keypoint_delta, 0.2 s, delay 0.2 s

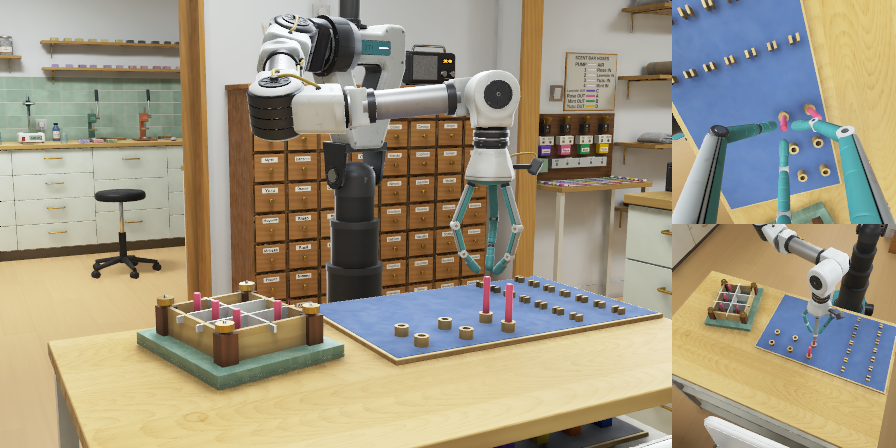R 259 277 1271, 0 100 0, -35 0 -94, 25, tips 0 -19 200, 17 10 199, -16 9 199. Base. Camera 1145, 0 16 99, 100 0 0

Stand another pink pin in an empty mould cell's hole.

R499523501t500500500i500500500m500500500 B500500500
